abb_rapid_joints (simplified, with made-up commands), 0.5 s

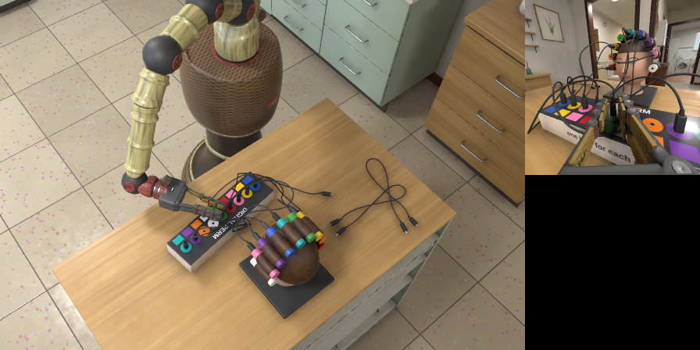R joints 83 54 30 69 78 91 27, 369 -553 935, 95 30 -8, 30 -95 0, 21. Torso joints 261. Base. Camera 959 -1203 2437, -31 46 -83, 81 58 2
MoveAbsJ [83.3,53.6,29.9,68.8,78.3,90.6,26.8], v10, fine, tool0;
g_MoveTo 20.9;
Set_torso [261.1];
Set_base [0.0,0.0,0.0];

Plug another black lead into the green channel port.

MoveAbsJ [88.3,41.8,31.3,75.1,71.1,89.4,17.3], v200, fine, tool0;
Set_base [0.1,0.2,0.0];
